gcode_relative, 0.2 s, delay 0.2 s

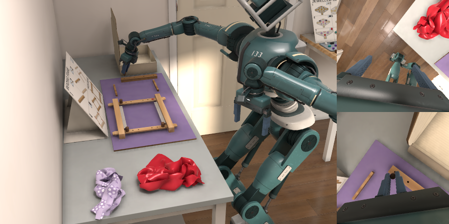R 492 -667 77, 26 -28 -93, -74 -67 0, 15. L 298 337 247, -1 0 -100, 34 -94 0, 110. Base. Camera 951 1355 971, -29 -82 -49, -94 34 -2

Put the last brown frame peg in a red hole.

T1 G91 G1 X-13.6 Y55.1 Z0.3 A0.0 B0.1 C7.6 S9.0
